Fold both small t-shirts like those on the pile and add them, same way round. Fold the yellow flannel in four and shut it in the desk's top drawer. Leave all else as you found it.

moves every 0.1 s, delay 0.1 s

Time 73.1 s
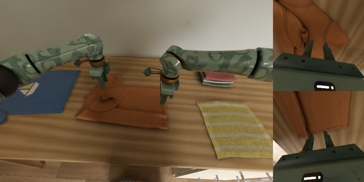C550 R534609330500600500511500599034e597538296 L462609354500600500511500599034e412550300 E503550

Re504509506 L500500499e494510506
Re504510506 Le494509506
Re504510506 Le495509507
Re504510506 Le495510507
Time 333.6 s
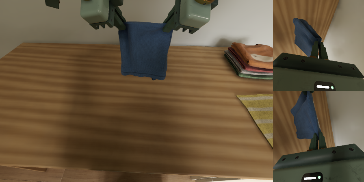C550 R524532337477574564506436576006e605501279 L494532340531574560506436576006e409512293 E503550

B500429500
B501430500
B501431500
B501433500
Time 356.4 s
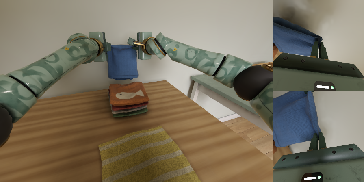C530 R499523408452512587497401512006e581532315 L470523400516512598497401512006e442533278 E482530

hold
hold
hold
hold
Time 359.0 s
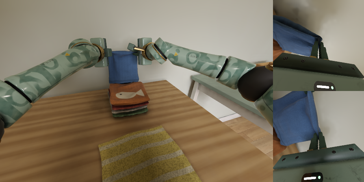C530 R500531404454519587496402520006e584532314 L471531397516518597495402519006e436536277 E482530

R505506479494501499500 L504507479494499499500
R505506478494501499500 L504506479494500499500
R505508479495501498500 L505508480495500499500
R504509481495500498500 L505510481495500499500
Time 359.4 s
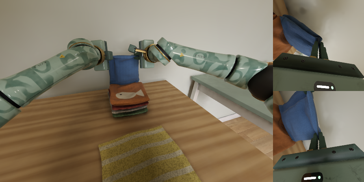C530 R502534396456527585494404528006e589530312 L473534389516526595494404528006e429537276 E482530

R505510481495500499500 L504511481495500499500
R505510481495500499500 L504510481495500499500
R505511481495500499500 L505511480495500499500
R504512481495500499500 L505512481495500499500
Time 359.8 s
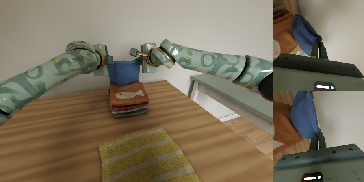C530 R504539388456534583492406534006e593530311 L475538381516533593492406534006e423540274 E482530

R504512482495500499500 L504513482495500499500
R504512482495500499500 L504512482495500499500
R504513482496500499500 L504513482495500499500
R504514482496500499500 L504514482495500500500
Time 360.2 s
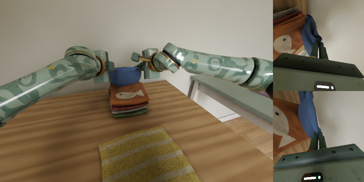C530 R506544380457540581491409541006e597530309 L477544374516539591490409540006e419542273 E482530

R504514483495500499500 L504514483495500500500
R504514483495500499500 L504514483495500499500
R503514484495500499500 L503514484495500499500
R503514485495500499500 L503515485495500499500
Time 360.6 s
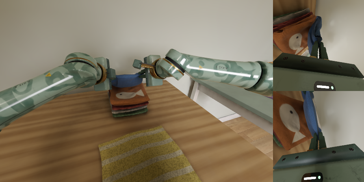C530 R508550373457546578490412546006e600531308 L478550367517544588489412546006e416545272 E482530

R503513487496500499500 L503515486496501499500
R503514487497500499500 L503514487496501499500
R502514488497500499500 L502513488497500499500
R503514489497500499500 L502514488497500499500e496502498
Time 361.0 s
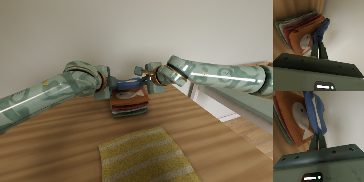C530 R509557368458551575489415551005e602533307 L479556361518549585488415551006e414547270 E482530

R503514489497500499500 L502514489497500500500
R502513490497501499500 L502513490497500500500
R502513491497500499500e502500499 L502514491496500499500
R501513492497500499500 L501513492496500499500
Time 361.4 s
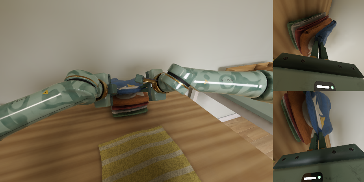C530 R510563363459555573488417555005e603535306 L480563357518552583488417555006e412549269 E482530

R501507495498500500500 L501507495
L500502497
hold
hold
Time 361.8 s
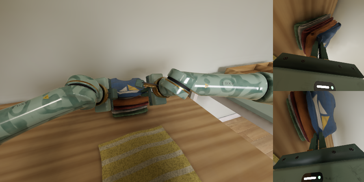C530 R510566361459557571487419557005e604535306 L481566354519555581487419557006e412550269 E482530

hold
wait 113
R501502497 L501501497
R501503495 L501503495
R501502496
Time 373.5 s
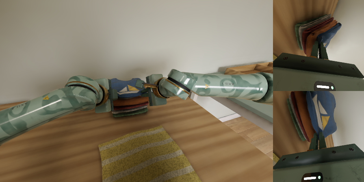C530 R510567361459557571487419557005e604535306 L481567354519555582487419557006e412551269 E482530

L500500498
hold
hold
R500499499
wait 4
R500499499500500500516 L500499499500500500516
hold
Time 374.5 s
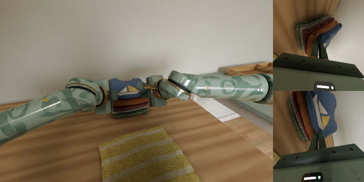C530 R510567360459557571487419557005e604535306 L481567353519555582487419557006e411551269 E482530

hold
hold
hold
hold
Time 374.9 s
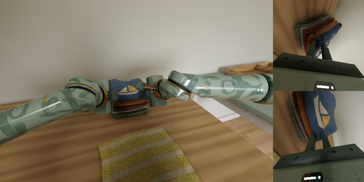C530 R510567360459557571487419557021e604535306 L481567353519555581487419557022e411551269 E482530

hold
hold
hold
hold
L501500499
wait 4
R502499495 L500499495
R503499491 L501499491
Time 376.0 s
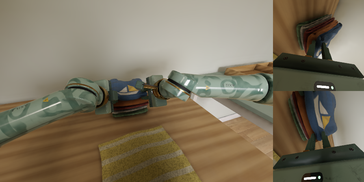C530 R510567360459557571487419557021e604535306 L481567353519555581487419557022e411551269 E482530

R504499489 L501499487
R505499488 L500499486
R505498487 L499498485
R506497485499500500500 L499497483499500500500
